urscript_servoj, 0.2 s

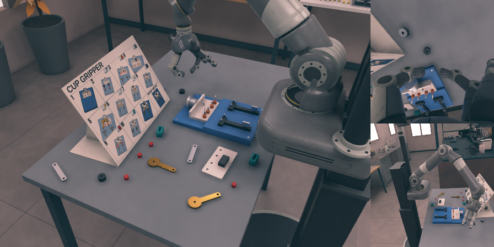R joints 6 45 -29 96 8 61 56, 547 -258 94, -10 4 -99, -47 -88 1, 31, tips 0 -28 158, 30 125 157, 0 26 160, -30 124 157. Torso joints 830. Base. Camera 62 821 750, 33 -72 -61, -91 -42 0
servoj([0.1088, 0.7875, -0.5080, 1.6722, 0.1416, 1.0672, 0.9732])
rq_move(203)
set_thumb([0.000, -0.028, 0.158])
set_index([0.030, 0.125, 0.157])
set_middle([0.000, 0.026, 0.160])
set_ring([-0.030, 0.124, 0.157])
set_torso([0.830])
set_base([0.000, 0.000, 0.0000])

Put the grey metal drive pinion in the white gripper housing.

servoj([0.0971, 0.9189, -0.5535, 1.4794, 0.1838, 1.2456, 1.2128])
set_thumb([0.000, -0.029, 0.158])
